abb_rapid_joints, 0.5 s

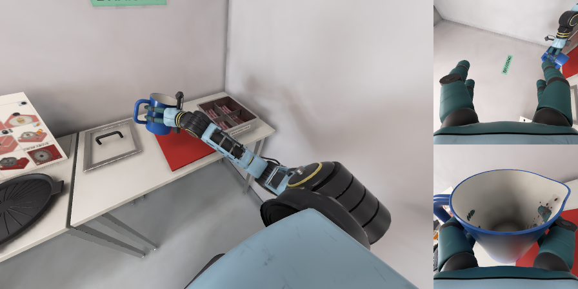R joints 21 29 -16 115 11 -51 142, 638 -211 200, 96 14 -23, 3 -90 -45, 101, tips 18 -57 131, 19 60 130, -19 59 131, -19 -56 132. L joints 24 34 25 128 112 -65 -8, 411 204 455, 42 -88 22, -9 -28 -95, 112, tips 19 66 131, 19 -66 131, -19 -66 131, -19 66 131. Torso joints 683. Base. Camera 115 -52 534, 52 -45 -72, -65 -76 0
T_ROB_R: MoveAbsJ [21.3,29.4,-16.5,115.0,11.2,-50.6,141.8], vmax, fine, tool0;
T_ROB_R: g_MoveTo 100.9;
T_ROB_R: Set_thumb [18.2,-57.3,131.1];
T_ROB_R: Set_index [18.6,59.9,130.2];
T_ROB_R: Set_middle [-18.6,58.6,131.3];
T_ROB_R: Set_ring [-18.6,-56.2,131.7];
T_ROB_L: MoveAbsJ [24.3,34.4,24.9,127.8,111.7,-65.0,-7.7], vmax, fine, tool0;
T_ROB_L: g_MoveTo 111.7;
T_ROB_L: Set_thumb [18.6,66.1,131.0];
T_ROB_L: Set_index [18.6,-66.1,131.0];
T_ROB_L: Set_middle [-18.6,-66.1,131.0];
T_ROB_L: Set_ring [-18.6,66.2,131.2];
Set_torso [683.3];
Set_base [0.0,0.0,0.0];

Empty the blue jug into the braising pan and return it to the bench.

T_ROB_R: MoveAbsJ [32.2,16.6,-34.6,108.7,-3.2,-58.5,136.0], vmax, fine, tool0;
T_ROB_R: g_MoveTo 86.2;
T_ROB_R: Set_thumb [18.2,-29.4,132.6];
T_ROB_R: Set_index [18.6,12.4,129.0];
T_ROB_R: Set_middle [-18.6,12.8,129.2];
T_ROB_R: Set_ring [-18.6,-10.7,128.1];
T_ROB_L: MoveAbsJ [24.2,34.3,25.0,127.8,111.8,-65.0,-7.7], vmax, fine, tool0;
T_ROB_L: Set_ring [-18.6,66.4,130.6];
